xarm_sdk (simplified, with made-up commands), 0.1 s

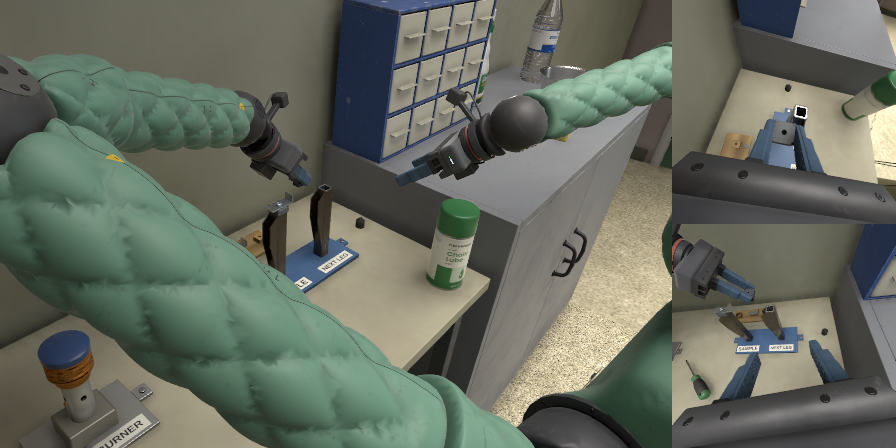R 603 -73 249, 69 34 -64, 45 -89 0, 68. L 750 80 207, 19 -67 -72, -96 -27 0, 27. Camera -11 545 674, 68 -50 -54, -56 -83 7
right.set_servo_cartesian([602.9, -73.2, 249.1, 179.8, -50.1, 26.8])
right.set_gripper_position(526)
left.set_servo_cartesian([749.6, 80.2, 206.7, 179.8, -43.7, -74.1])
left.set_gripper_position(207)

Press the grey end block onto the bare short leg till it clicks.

right.set_servo_cartesian([602.5, -72.8, 249.4, 179.7, -50.1, 26.9])
left.set_servo_cartesian([748.6, 77.9, 205.2, 179.9, -43.9, -74.2])
left.set_gripper_position(0)
